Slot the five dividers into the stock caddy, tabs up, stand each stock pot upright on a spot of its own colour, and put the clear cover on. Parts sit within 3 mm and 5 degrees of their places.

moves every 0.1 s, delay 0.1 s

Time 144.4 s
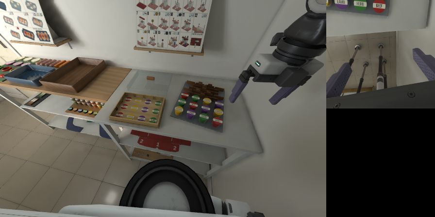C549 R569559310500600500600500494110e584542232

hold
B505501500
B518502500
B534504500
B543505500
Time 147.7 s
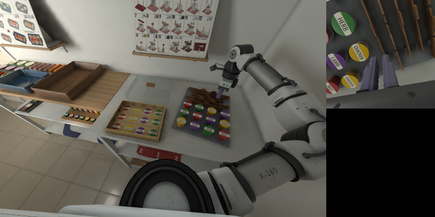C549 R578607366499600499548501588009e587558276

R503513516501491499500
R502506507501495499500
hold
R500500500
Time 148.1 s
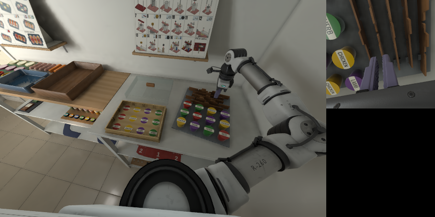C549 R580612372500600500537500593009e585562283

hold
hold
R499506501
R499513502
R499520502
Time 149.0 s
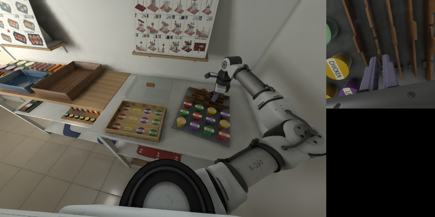C549 R579621373500600500537500593009e586567283

hold
hold
R500499500500500501491
hold
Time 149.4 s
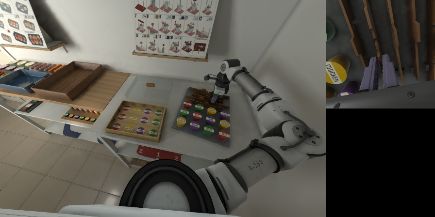C549 R579623373500600500538500593009e586568283

R500500500500500500500
hold
hold
hold
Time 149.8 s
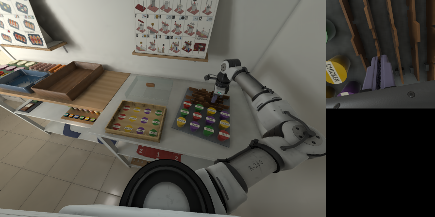C549 R579623373500600500537500593003e586568283

R500499500
R500491500
R500481500
R497466499
R490458496500499500500e497477499
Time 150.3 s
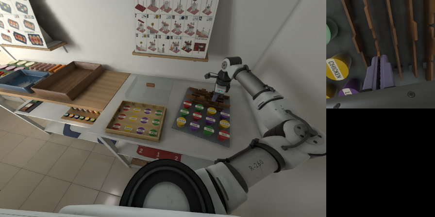C549 R579619373500600500537500593003e586566283

R473469490500498500500e499481495
R456487484499498500500e501490492
R447499481499498500500e502497493
R446503481499497501500e501498496
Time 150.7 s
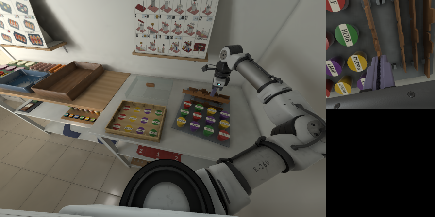C549 R569607369500600500536500593003e585559281

R446504481500497501500e500499499
R445503480500497501500e499499502
R445503480500497500500e498498505
R445503481499497500500e496497510
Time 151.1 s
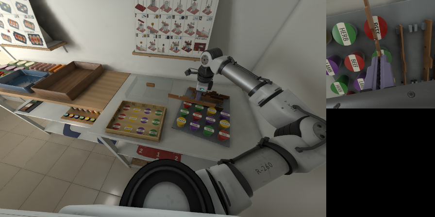C549 R546608361500600500532499595003e585558280

R445504481499497501500e494497514
R446503481500497501500e492498517
R446503481500497500500e490496520
R446503481500497500500e487493523
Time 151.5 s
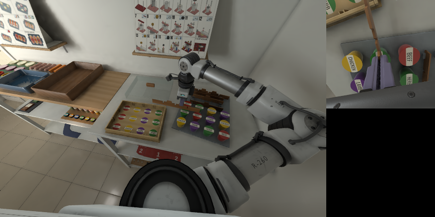C549 R523609353500600500528500596003e583557285

R446503481e485494526
R446502481500498501500e482496529
R446502481499497501500e478493531
R446503481499497501500
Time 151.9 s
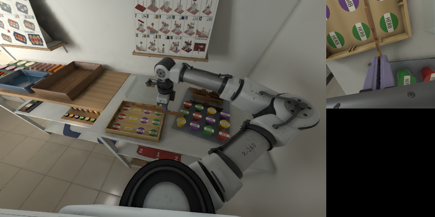C549 R500610344500600501524499597003e576554296

R447503481500497500500
R450502483500497500500
R461501487e474494525
R475501491500499501500e484495514
